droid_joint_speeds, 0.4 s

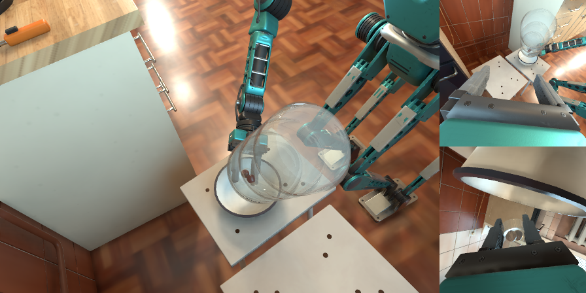R joints 49 16 -89 55 31 15 -1, 570 47 579, 55 78 -29, -80 40 -44, 41. L joints -30 51 57 109 111 -80 128, 353 441 853, 64 -59 -49, -68 -73 -1, 94. Torso joints 23. Camera 689 405 1244, -13 -58 -80, -89 43 -17

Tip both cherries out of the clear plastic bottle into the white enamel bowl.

[0.04, -0.04, -0.12, -0.08, 0.23, 0.06, 0.52, 0.67, 0.00, 0.00, 0.00, 0.00, 0.00, 0.00, 0.00, 0.00, 0.000]
